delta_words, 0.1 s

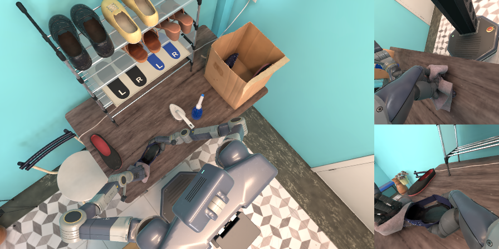R -135 1430 272, -50 58 -65, -80 -1 60, 49, tips 16 15 125, 20 79 126, 4 79 126, -12 78 122, -28 72 110. L -231 1414 134, -29 92 27, -96 -26 -13, 0, tips 23 -69 112, 18 -81 126, 5 -34 118, -12 -60 122, -27 -63 109. Base. Camera 1467, 5 95 30, 100 -5 0

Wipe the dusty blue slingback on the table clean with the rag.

R left 1 up 1 near 2 tipnear 1 close 15t504552479i500470492m500484496r501494499l501497500 L right 14 down 5 away 1 tipaway 1 cw 3 tipleft 6t497488491i502514499m500499500r500499500l500501500 B500500500
